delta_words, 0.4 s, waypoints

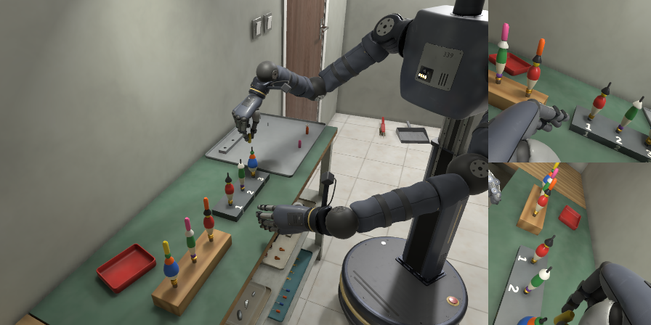R -13 569 1052, -2 100 -2, -73 -3 -68, 2, tips 15 34 124, 16 57 125, 7 45 63, -10 42 56, -22 42 51. L 72 644 763, -9 54 84, 100 4 8, 96, tips 15 12 123, 21 -106 124, 4 -106 125, -12 -107 122, -28 -104 102. Base. Camera 755, -3 54 84, 100 5 0

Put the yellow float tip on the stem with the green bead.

R right 7 down 8 near 9 tipaway 0 close 2t501507498i501493497m500500500r500499501l500500500 L right 0 B500500500
